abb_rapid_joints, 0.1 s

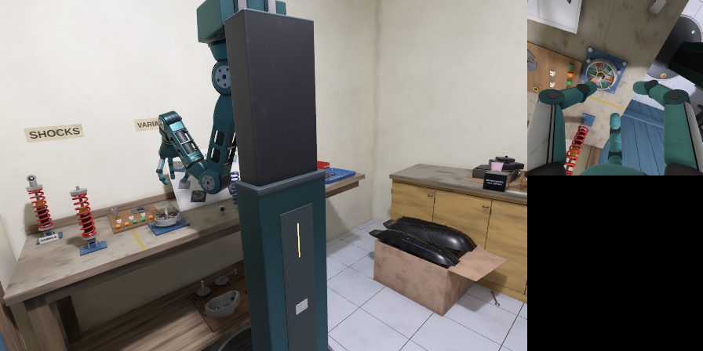R joints -31 13 136 -26 -111 -157, 399 135 986, 5 3 -100, -98 17 -5, 62, tips 0 -40 153, 34 20 152, -34 20 152. Torso joints 695. Base. Camera -648 431 1233, 79 -56 -25, -59 -80 -8
MoveAbsJ [-30.5,13.3,136.4,-26.5,-111.2,-157.5], vmax, fine, tool0;
g_MoveTo 62.1;
Set_thumb [0.0,-39.6,152.5];
Set_index [33.9,19.6,152.2];
Set_middle [-34.0,19.6,152.3];
Set_torso [694.9];
Set_base [0.0,0.0,0.0];

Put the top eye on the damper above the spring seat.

MoveAbsJ [-23.5,7.1,138.2,-26.3,-107.9,-156.0], vmax, fine, tool0;
g_MoveTo 62.2;
Set_thumb [0.0,-39.3,152.5];
Set_index [33.5,19.2,152.1];
Set_middle [-33.6,19.2,152.2];
